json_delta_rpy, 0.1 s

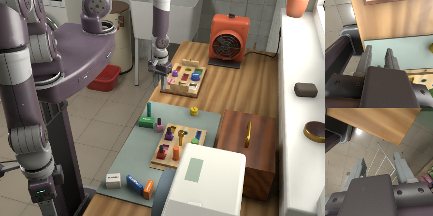R 234 -469 1062, 0 0 -100, 57 -82 0, 60. L 269 304 949, 0 0 -100, 96 -27 0, 30. Base. Camera 635 -853 1722, -23 77 -60, 95 30 1

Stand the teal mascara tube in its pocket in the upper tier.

{"left": {"position": {"x": -1.5, "y": -23.1, "z": 1.4}, "rotation": {"roll": 0.0, "pitch": 0.2, "yaw": -2.3}}}
